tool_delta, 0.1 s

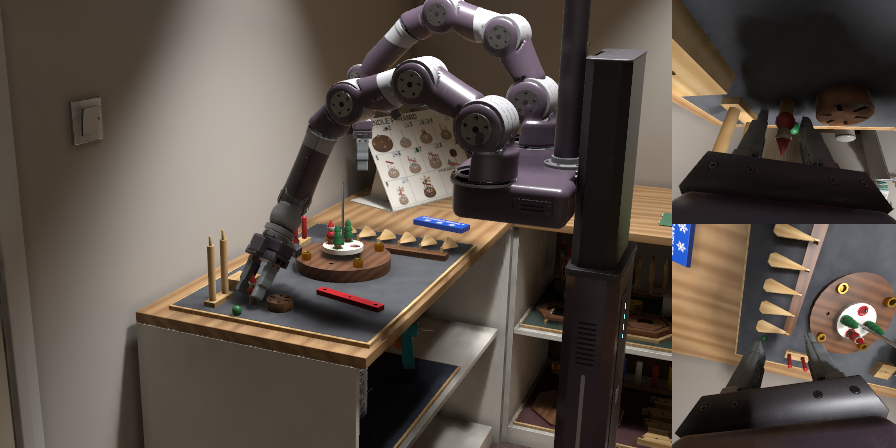R 68 495 2262, 0 100 0, 1 0 -100, 56. L -186 683 1820, -42 80 -42, 70 -1 -72, 44. Base. Camera 728, 0 28 96, 100 0 0

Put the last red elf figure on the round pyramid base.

R500500500 L500500500500500500500 B500500500
